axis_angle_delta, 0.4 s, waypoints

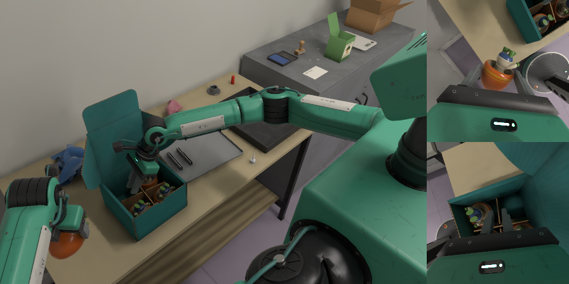R 645 199 123, 5 45 -89, 99 -12 -1, 18. L 544 425 229, 22 -12 -97, -67 -74 -6, 76. Base. Camera 31 467 906, 52 -52 -68, -68 -74 4

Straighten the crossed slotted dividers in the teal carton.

right position: -0.2 -0.7 -4.4; rotation: -0.74 0.06 -0.67 1.3
left position: 0.0 0.0 0.0; gripper: 6.8
base: 0.0 0.0 0.0
